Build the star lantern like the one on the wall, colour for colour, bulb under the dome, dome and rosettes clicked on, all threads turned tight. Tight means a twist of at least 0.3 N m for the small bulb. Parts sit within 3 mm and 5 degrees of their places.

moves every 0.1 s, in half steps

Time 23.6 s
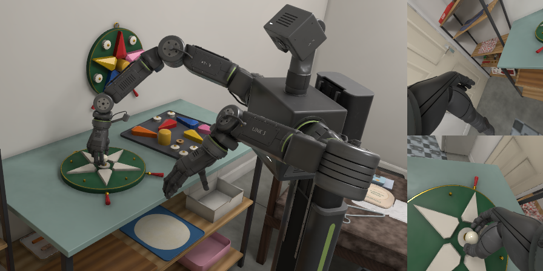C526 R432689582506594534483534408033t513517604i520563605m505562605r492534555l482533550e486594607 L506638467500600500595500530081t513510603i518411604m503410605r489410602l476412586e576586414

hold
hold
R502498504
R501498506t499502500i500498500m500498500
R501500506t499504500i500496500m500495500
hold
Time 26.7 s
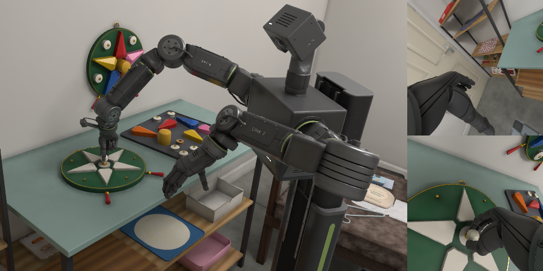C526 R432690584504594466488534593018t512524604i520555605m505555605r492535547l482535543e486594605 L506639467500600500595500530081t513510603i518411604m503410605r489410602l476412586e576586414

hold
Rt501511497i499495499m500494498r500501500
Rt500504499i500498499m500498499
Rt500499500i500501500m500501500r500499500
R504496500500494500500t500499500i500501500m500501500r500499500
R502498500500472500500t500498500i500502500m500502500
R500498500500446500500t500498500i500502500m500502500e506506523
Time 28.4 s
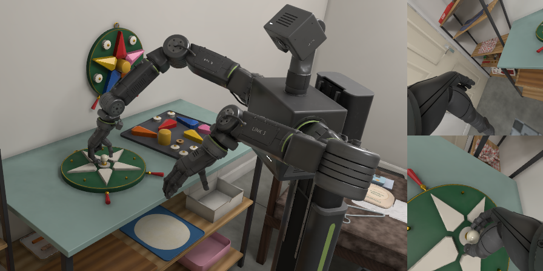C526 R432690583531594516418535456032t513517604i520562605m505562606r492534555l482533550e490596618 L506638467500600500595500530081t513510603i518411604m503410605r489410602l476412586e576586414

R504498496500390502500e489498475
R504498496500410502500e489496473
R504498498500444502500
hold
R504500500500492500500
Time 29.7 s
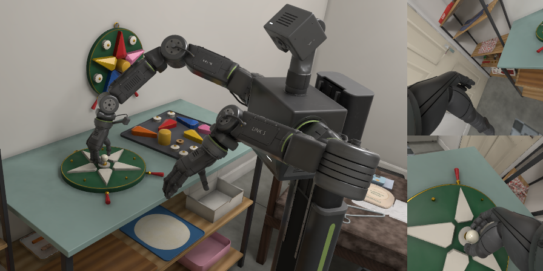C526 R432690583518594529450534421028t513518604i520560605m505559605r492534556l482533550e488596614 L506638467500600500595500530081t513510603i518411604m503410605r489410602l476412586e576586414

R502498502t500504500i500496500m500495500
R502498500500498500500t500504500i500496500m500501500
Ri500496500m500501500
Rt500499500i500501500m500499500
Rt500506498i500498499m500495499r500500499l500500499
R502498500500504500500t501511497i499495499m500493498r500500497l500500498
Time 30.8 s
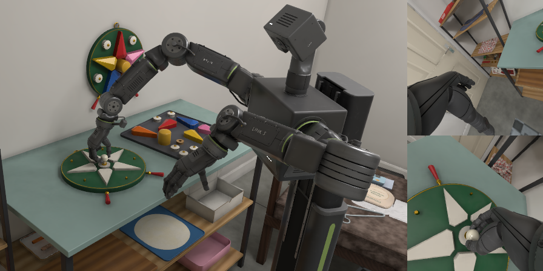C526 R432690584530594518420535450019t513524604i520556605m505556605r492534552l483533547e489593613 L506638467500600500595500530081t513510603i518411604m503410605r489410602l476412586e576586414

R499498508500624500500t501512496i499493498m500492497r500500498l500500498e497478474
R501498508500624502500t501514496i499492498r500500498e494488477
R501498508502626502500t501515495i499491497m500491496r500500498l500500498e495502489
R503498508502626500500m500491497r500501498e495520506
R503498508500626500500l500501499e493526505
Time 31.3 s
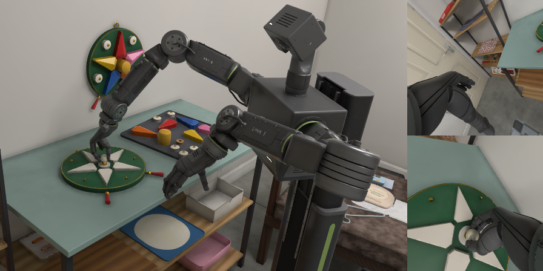C526 R432690584532594487414535536018t513524604i520556605m505555605r492534549l482533544e488591610 L506639467500600500595500530081t513510603i518411604m503410605r489410602l476412586e576586414

R505498509500626502500e492524499
R507498507502622502500e490514483
R508498505502608500500t501517495i499493498m500493497r499501499l500501499
R506498505500588500500
R506496505500556500500
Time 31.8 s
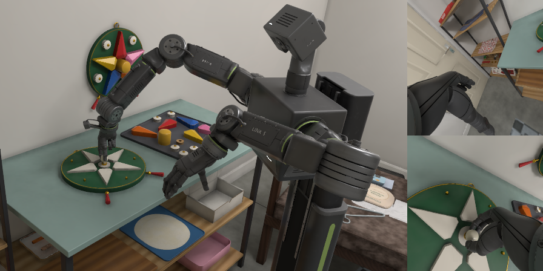C526 R432690584510594467472534590018t513523604i520555605m506554605r491535547l482535543e486594608 L506639467500600500595500530081t513510603i518411604m503410605r489410602l476412586e576586414

hold
R504498502
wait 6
Rt501511497i499496499m499496498
Rt500502500i500499500m500499500
Rt500499500i500501500m500501500
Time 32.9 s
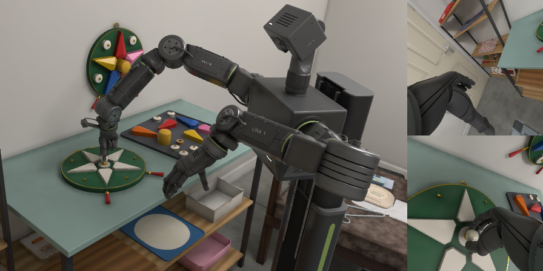C526 R432690584506594467483534593020t512522605i521555605m506555605r491536547l482535543e486594607 L506638467500600500595500530081t513510603i518411604m503410605r489410602l476412586e576586414

R502498502500494500500t500499500i500502500m500501500
R500498502500474500500t500499500i500502500m500502500
R500498500498446500500t500498500i500503500m500503500e503496508
R498498498498414500500t500496500i500505500m500506500r500500501l500500501
R498498498500392500500t500496499r500497503l500499502
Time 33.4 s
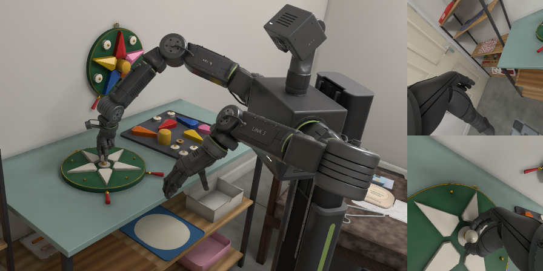C526 R432690584518594471450534580029t512518605i521560605m506560605r491535548l482535543e487593609 L506638467500600500595500530081t513510603i518411604m503410605r489410602l476412586e576586414

R496498496500378500500t500497500r500499505l500498505
R496498496500374500500t500499500i499501500r500499503
R499500494498374500500r500500502
R501498494498374502500r500500502e511518533
R503498494498374502500l501500501e506512519
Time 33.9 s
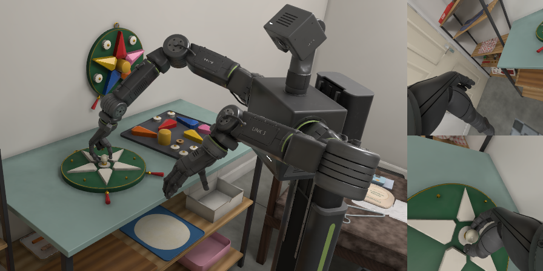C526 R432690584535594498406535504033t512516605i520562605m506562605r491534553l482533548e490596618 L506638467500600500595500530081t513510603i518411604m503410605r489410602l476412586e576586414

R505498494500372502500r500500502l501500501e500506504
R505498494500372500500r500500502l501500501e493504489
R505498494500376500500l500500501e490498477
R505498494498390502500r500500502l500500501e487496470
R504496496498410502500r500500501l500500501e487494468
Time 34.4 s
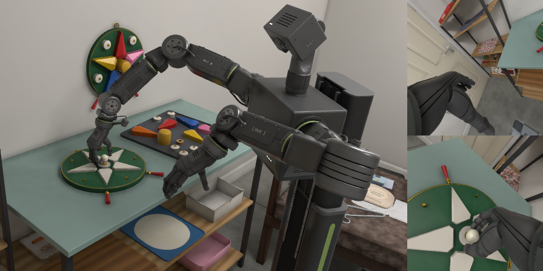C526 R432690584522594526440534428033t512516605i520562605m506562605r491534555l482533549e489596615 L506638467500600500595500530081t513510603i518411604m503410605r489410602l476412586e576586414

R502496498500444502500
R502498498500472500500
hold
hold
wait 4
Rt500503500i500498500m500497500
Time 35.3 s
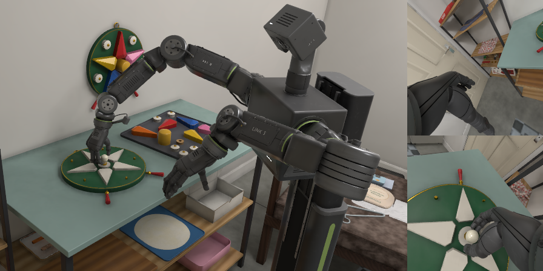C526 R432690583517594530454534418033t512516605i520562605m506562605r491534555l482533550e488596613 L506638467500600500595500530081t513510603i518411604m503410605r489410602l476412586e576586414

Rt500505500i500496500m500495500
Rt500505500m500495500
Rt500505500i500496500m500495500
Rt500505500i500496500m500495500
Rm500497500
Rt500499499m500500499
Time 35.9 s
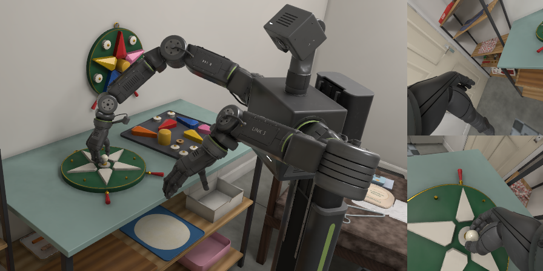C526 R432690583517594530454534418022t512522605i520556605m506556606r491534555l482533550e488596613 L506638467500600500595500530081t513510603i518411604m503410605r489410602l476412586e576586414

R504498502500498500500t501507498m499496498
R504498502500502502500t501514496i499495499m499492497r500500498l500500498
R502498502500526502500t502519495i499492498m499490497l501500498e500494498
R500498502500558500500r500500497e502488496
R498498504500590500500i499492497m500490496l501501498e501482490
R497498506500612500500r500500498e500474480
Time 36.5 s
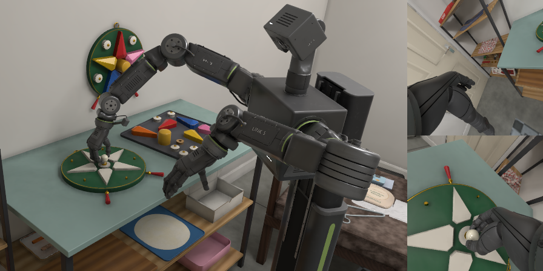C526 R432690584525594524433534435018t512525604i520556605m505555605r492534553l483533548e488594613 L506638467500600500595500530081t513510603i518411604m503410605r489410602l476412586e576586414

R499498508500624500500r500500498l500500498e497470468
R499498508500628500500r500500498l500500498e494472459
R501498508500630500500e494480463
R501498508500630502500t500516495i499491498r500500498l500500498e495492475
R503498508502630502500e495504487
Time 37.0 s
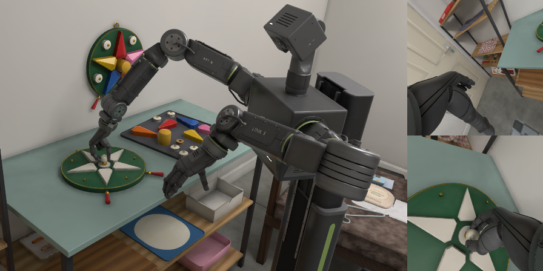C526 R432690584534594493408535518018t513525604i520556605m505555605r492534550l482533545e488588606 L506638467500600500595500530081t513510603i518411604m503410605r489410602l476412586e576586414

R505498509502630502500e493512491
R505498509500630500500r500501498l500501499e492524501
R507498507500628500500e492538515
R507498507500614500500e493536513
R507498507500592500500e492520495
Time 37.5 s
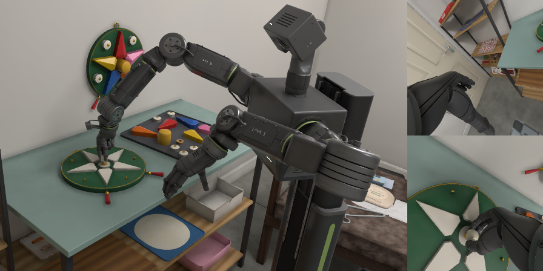C526 R432690584513594468463534586018t512524604i520555605m505555605r492534548l482534543e487593607 L506639467500600500595500530081t513510603i518411604m503410605r489410602l476412586e576586414

R506498505500556500500e493508487
R504498502500528500500t501518494i499493498m500492497r500501499l500501499
R504498502
hold
hold
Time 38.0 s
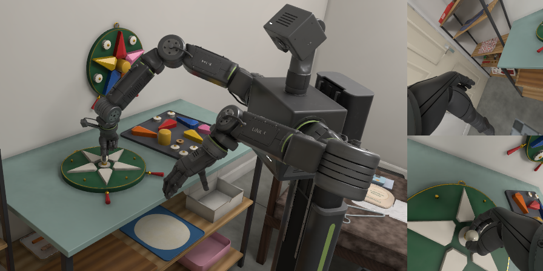C526 R432690584505594467486534593018t512523604i520554605m506554605r492535547l482535542e486594606 L506639467500600500595500530081t513510603i518411604m503410605r489410602l476412586e576586414

R502498502500500500500
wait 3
Rt502516495i498494498m499493497r500501500
R504498502498498500500t501507498i499498499m500497499
Rt500499500i500501500m500501500r500499500
R504498502498494500500t500499500r500499500
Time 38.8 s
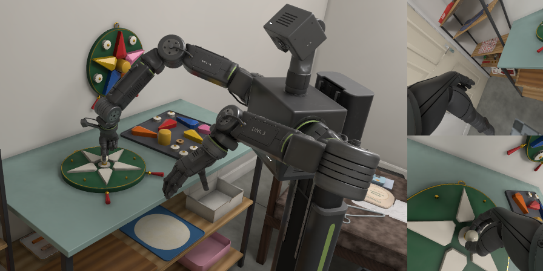C526 R432690584505594466486534593021t512521605i520555605m506555605r492535547l482535542e486594606 L506639467500600500595500530081t513510603i518411604m503410605r489410602l476412586e576586414

R502498502500472500500t500499500i501502500m500502500
R500498500500446500500t500499500i500502500m500503500
R498498498500414500500t499497500i500505500m500505500e509506531
R496498498500392500500t500495500m500506500r500499503l500500502
R496498496500378500500t500496500i500504500m500504500l500499503
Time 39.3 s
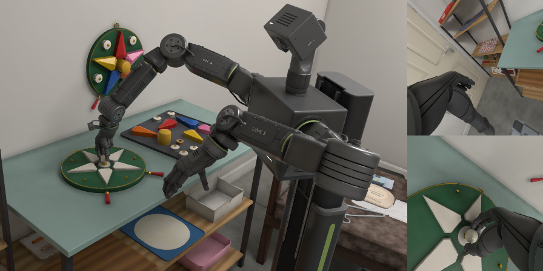C526 R432690584523594474439534572031t512517605i520560605m506561605r492534548l481535543e487594611 L506638467500600500595500530081t513510603i518411604m503410605r489410602l476412586e576586414

R496498496498374500500t500498500r500499506l501498505
R499498494498374500500l500499503
R501498494500374500500t500501500l501498503e511514529
R503498494500374502500r500500502l500499502e504508515
R503498494498372502500l501499502e500502502
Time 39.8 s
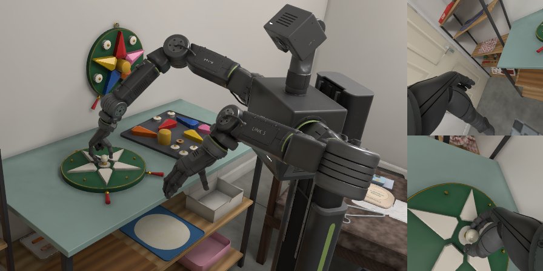C526 R432690584534594504407535489033t512517605i520562605m506562605r492534554l482532548e490596618 L506638467500600500595500530081t513510603i518411604m503410605r489410602l476412586e576586414

R505498494498372500500r500500502e495502491
R504498496500374502500l500500501e490498479
R504498496500390502500e489496473
R504498496500410502500e489494471
R502498496500444500500
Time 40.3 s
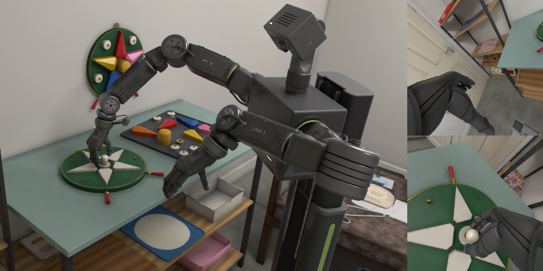C526 R432690584520594528446534423032t512517605i520562605m506562605r492534555l482532550e488595614 L506638467500600500595500530081t513510603i518411604m503410605r489410602l476412586e576586414

R502498498
R502498500500492500500
hold
R504498500
hold
hold
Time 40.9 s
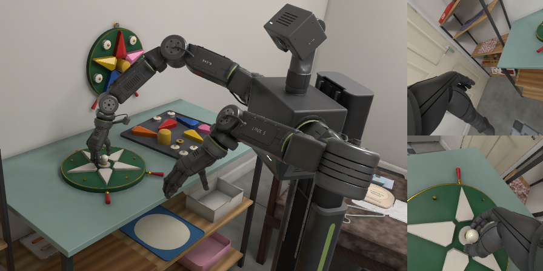C526 R432690584518594529451534420032t512517605i520562605m506562605r492534555l482532550e488596614 L506638467500600500595500530081t513510603i518411604m503410605r489410602l476412586e576586414

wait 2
Rt500504500i500498501m500497500
Rt500506500i500496501m500495500
Ri500495500m500495500
Rt500505500i499493500m500494500
Rt500505500i500493500m500494500e497502494
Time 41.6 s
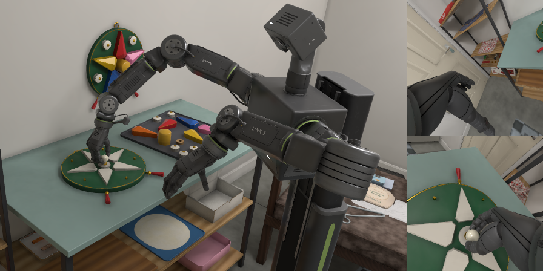C526 R432690584518594529451534420021t512523605i520556606m506557606r492534555l482532550e488596614 L506638467500600500595500530081t513510603i518411604m503410605r489410602l476412586e576586414

R502498498500498500500t500502500i500499500m500500499
Rt501507498i499496498m499496498
R504498500t501514496i499494498m499494497r500500498l500501498
R502498500500504500500t502519494i498491497m499491497l501500498
R502498502500526500500t502517494r500500497l501501498
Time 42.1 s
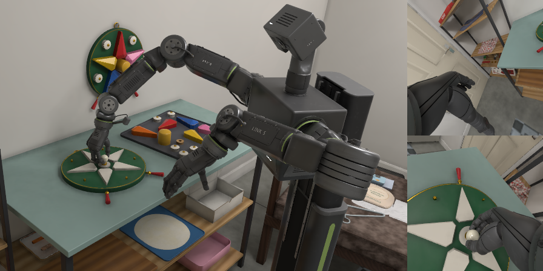C526 R432690584518594529450535420018t512525604i520555605m505556605r492534554l482533548e488595613 L506638467500600500595500530081t513510603i518411604m503410605r489410602l476412586e576586414

R500498502500554500500t502518494i499490497m500490496l501501498e502490498
R498498504500586500500t502517494i499490497r500500498l500500498e502486496
R497498506500608502500r500500498l500500498e501476486
R499498506500620502500e497470470
R499498506500624502500m500490497r500500498l500500498e496472463
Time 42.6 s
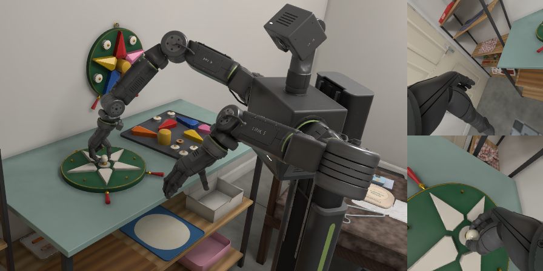C526 R432690584533594510410534473018t513525604i520555605m505556605r492534551l482533545e488591611 L506638467500600500595500530081t513510603i518411604m503410605r489410602l476412586e576585414

R501498508500626500500e494480461
R501498508500626500500t501517494r500500498l500501498e495492473
R503498508500626500500e495504487
R505498509500626500500e495518506
R507498507500626502500r499501499l500501499e494532517
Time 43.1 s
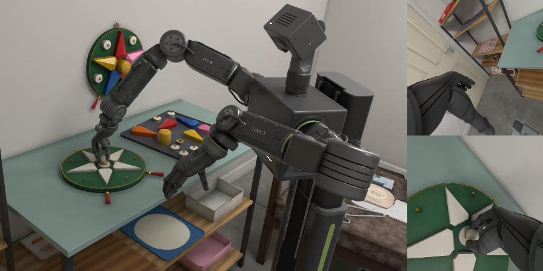C526 R432690584527594478427535558018t513525604i521555605m506556605r492534549l482534543e487589606 L506638467500600500595500530081t513510603i518411604m503410605r489410602l476412586e576586414

R507498507500622502500e494538519
R507498507500608500500
R508498505500588500500
R506496503500556500500r500501499
hold
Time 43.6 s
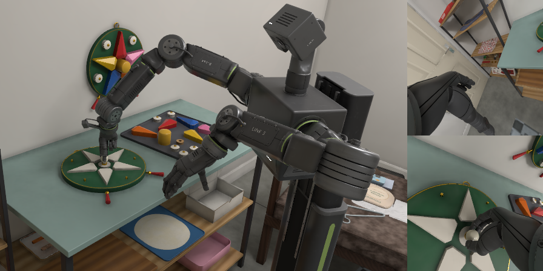C526 R432691584507594466480534592018t513524604i520554605m506555605r491535547l482535542e486594607 L506639467500600500595500530081t513510603i518411604m503410605r489410602l476412586e576586414

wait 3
Rt500510498i499496499m500496499
Rt500499500i500499500m500499500
R504498502i500501500m500501500
R504498500500494500500t500499500i500502500m500502500
R502498500500472500500t500499500i500502500m500502500
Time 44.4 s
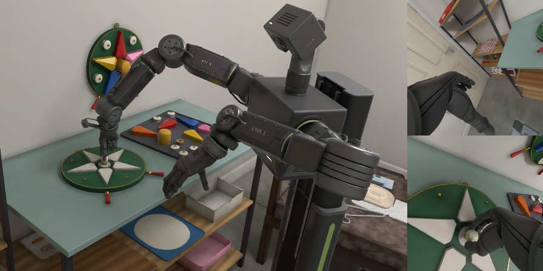C526 R432691584507594466480534592022t513521605i521556605m506556606r492535547l482535542e486594607 L506638467500600500595500530081t513510603i518411604m503410605r489410602l476412586e576586414

R500498500500446500500t500498500i500503500m500503500
R498498498500416500500t500494500i500506500m500505500r500500502l500498502
R496498498500392500500t500496500i499505500r500499503l500498504
R496498496500378500500r500499506l500499503
R496498496500374500500r500499505l501500505
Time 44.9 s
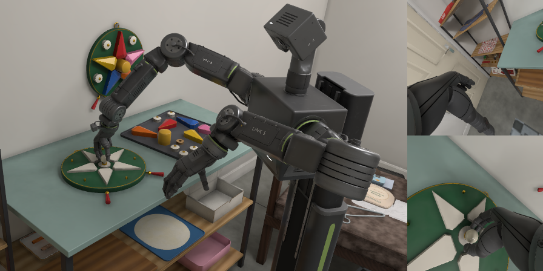C526 R432690584526594478429534561032t513517605i520562606m506562606r492534550l482533545e488594613 L506638467500600500595500530081t513510603i518411604m503410605r489410602l476412586e576586414

R499498494498374500500
R501498494498374502500r500500502e509516529
R503498494498372502500r500500502e505506513
R505498494500372502500l500500501e498500498
R505498494500372502500e493500487
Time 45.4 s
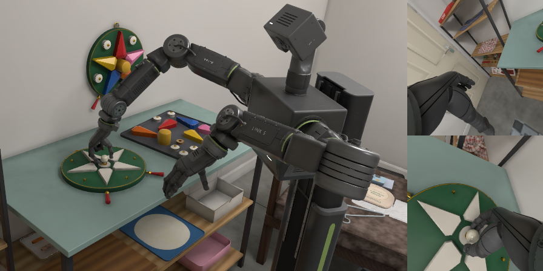C526 R432690584534594509410535475033t513517605i520562606m506562606r492534555l482533549e490596618 L506638467500600500595500530081t513510603i518411604m503410605r489410602l476412586e576586414

R505498494500376502500e489498475
R504498496500390502500e487496468
R504498496500410502500e487494466
R502496496500444500500
R502498498
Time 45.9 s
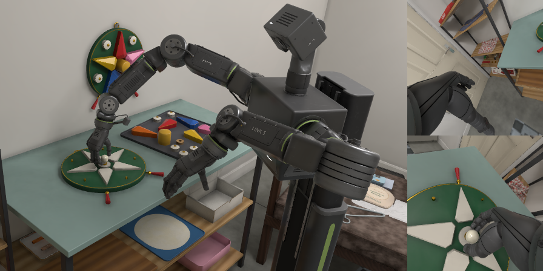C526 R432690583517594530452534419033t513517605i520562606m506562606r492534555l482533550e488595612 L506638467500600500595500530081t513510603i518411604m503410605r489410602l476412586e576585414

R502498500500492500500
hold
hold
hold
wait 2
R504500502t500503500i500496500m499496500
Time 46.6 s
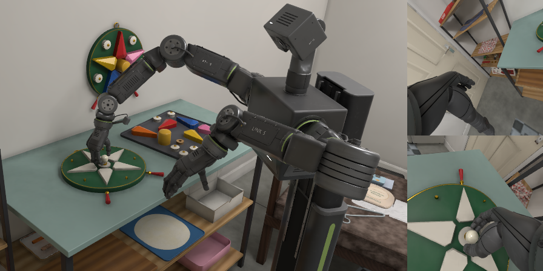C526 R432690583516594530455534417033t513517605i520562606m506562606r492534555l482533550e488595612 L506638467500600500595500530081t513510603i518411604m503410605r489410602l476412586e576585414

Rt500506500i500494500m499494500
Ri500494500m500494500
Rt500505500i500494500m500494500
Rt500505500i500494500m500498499
R502498500500498500500t500502500i500499500
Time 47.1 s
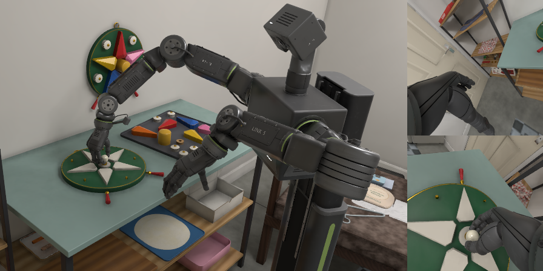C526 R432691584516594530455534417020t513522605i520555606m505556606r492534555l482533550e488595613 L506638467500600500595500530081t513510603i518411604m503410605r489410602l476412586e576585414

Rt500506498i499496499m500495498
Rt501513496i499493497m500491497r500500498l500500498e497500492
R502498502500504500500t501518494i499490497m500489496
R500496502500526500500r500500497e500496498
R500496502500554500500l501500498e502492500
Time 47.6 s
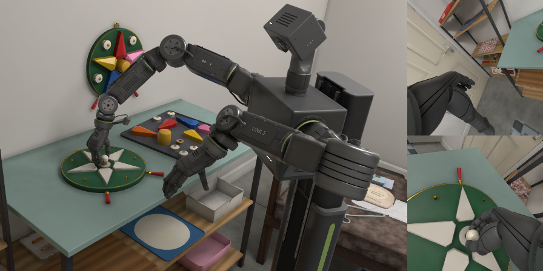C526 R432691584519594529449534421018t513524604i521554605m506555605r492534553l482533548e488595612 L506638467500600500595500530081t513510603i518411604m503410605r489410602l476412586e576586414

R500496504500586500500i498491497m499490496r500500498e502484496
R497496506500608500500t502516495r500500498l501500498e502474482
R497496506500620500500e497470468
R499496506500624502500r500500498l500500498e496470459
R501496508500624502500e495482469
